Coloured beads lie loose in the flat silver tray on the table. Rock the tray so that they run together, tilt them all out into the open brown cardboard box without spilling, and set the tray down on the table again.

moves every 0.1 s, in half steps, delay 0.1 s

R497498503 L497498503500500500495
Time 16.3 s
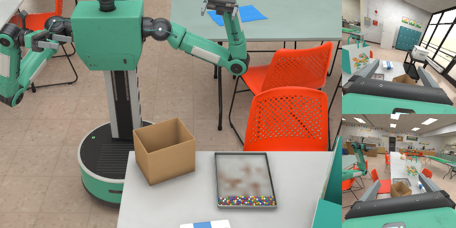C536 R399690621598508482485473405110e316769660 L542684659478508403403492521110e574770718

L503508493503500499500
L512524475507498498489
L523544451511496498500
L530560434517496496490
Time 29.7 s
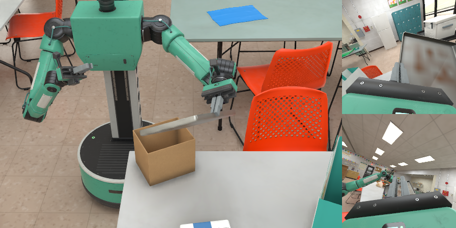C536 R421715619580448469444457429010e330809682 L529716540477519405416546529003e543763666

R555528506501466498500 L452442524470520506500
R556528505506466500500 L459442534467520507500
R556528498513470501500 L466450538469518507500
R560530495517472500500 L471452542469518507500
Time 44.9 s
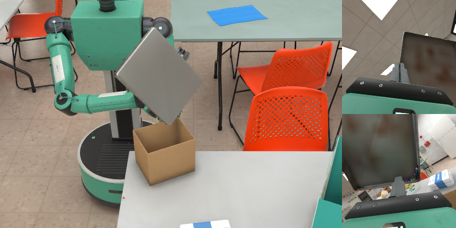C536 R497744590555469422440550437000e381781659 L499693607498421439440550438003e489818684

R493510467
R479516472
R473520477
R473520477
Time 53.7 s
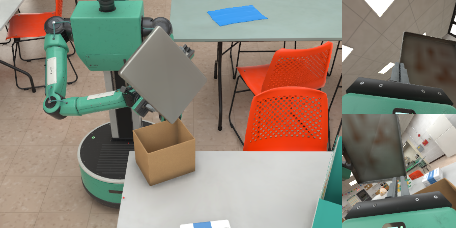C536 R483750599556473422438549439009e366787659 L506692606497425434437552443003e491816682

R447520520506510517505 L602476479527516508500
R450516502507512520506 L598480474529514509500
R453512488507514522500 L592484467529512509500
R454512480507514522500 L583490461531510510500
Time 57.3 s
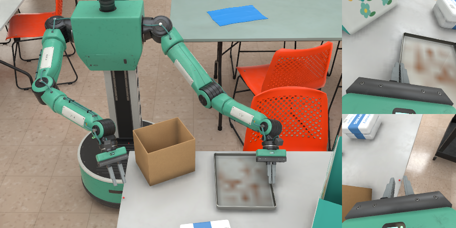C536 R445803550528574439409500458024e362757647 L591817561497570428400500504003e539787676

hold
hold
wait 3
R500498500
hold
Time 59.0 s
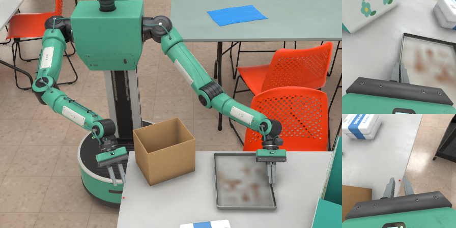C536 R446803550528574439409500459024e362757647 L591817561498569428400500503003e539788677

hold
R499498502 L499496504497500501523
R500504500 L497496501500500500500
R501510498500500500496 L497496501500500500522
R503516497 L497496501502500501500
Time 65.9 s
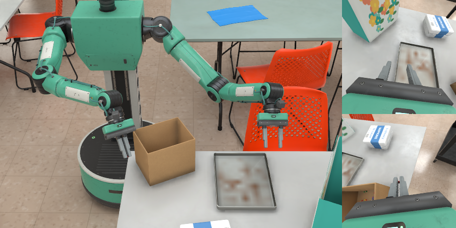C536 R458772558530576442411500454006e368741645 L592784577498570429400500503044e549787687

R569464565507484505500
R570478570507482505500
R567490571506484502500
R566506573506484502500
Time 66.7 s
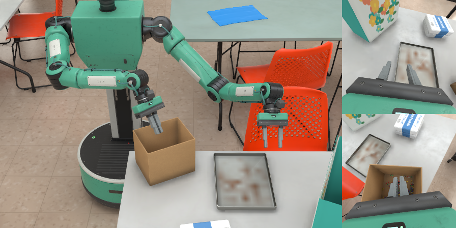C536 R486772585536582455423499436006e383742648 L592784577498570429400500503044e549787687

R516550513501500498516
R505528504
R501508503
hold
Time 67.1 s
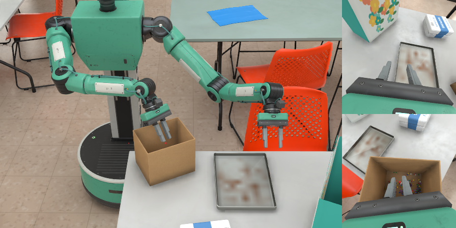C536 R489781587537582456423500436022e384746649 L592784576498571429400500503044e549787687

hold
hold
R497492503e502492501
R492474510
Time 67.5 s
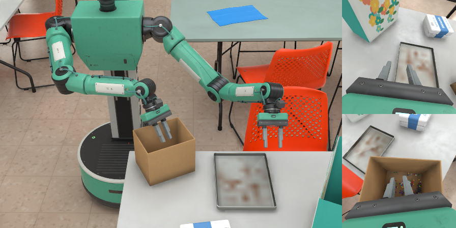C536 R490781587537582456423500436022e385746649 L592784577498570429400500503044e549787687

R487448516
R480422524
R473406530
R472400534
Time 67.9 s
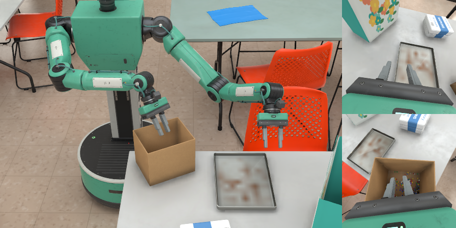C536 R488772590537582456423500436022e381741648 L592784577498570429400500503044e549787687

R473406532
R477424527
R481444521
R489468513
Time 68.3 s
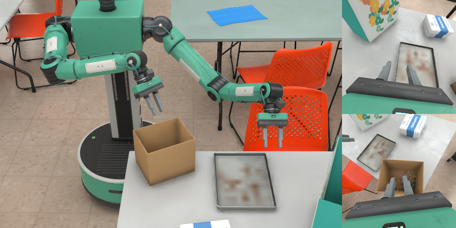C536 R482752597537582456423500436022e375730646 L592784577498570429400500503044e549787687

hold
hold
hold
hold
hold
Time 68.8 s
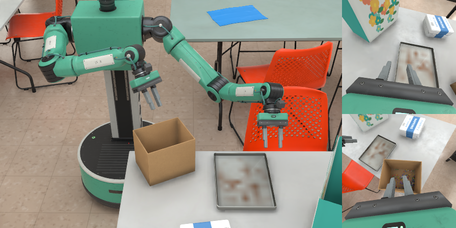C536 R481749598537582456423500436022e375730646 L592784577498570429400500503044e549787687

R499500502
hold
hold
hold
hold
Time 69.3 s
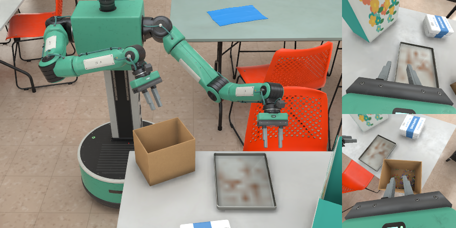C536 R481750597537582456423500436022e375730646 L592784577498570429400500503044e549787687

hold
hold
hold
hold
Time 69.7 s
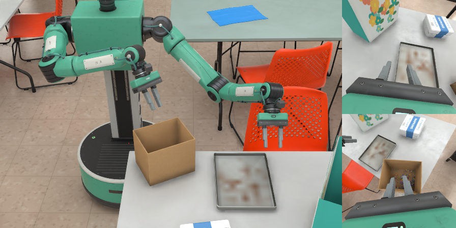C536 R481750597537582456423500436022e375730646 L592784577498570429400500503044e549787687

hold
hold
hold
hold
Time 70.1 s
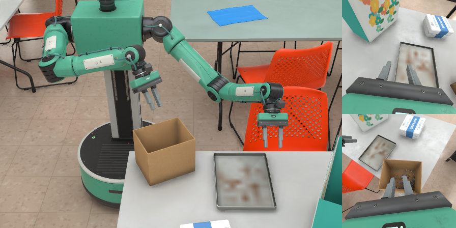C536 R481750597537582456423500436022e375730646 L592784577498570429400500503044e549787687

done
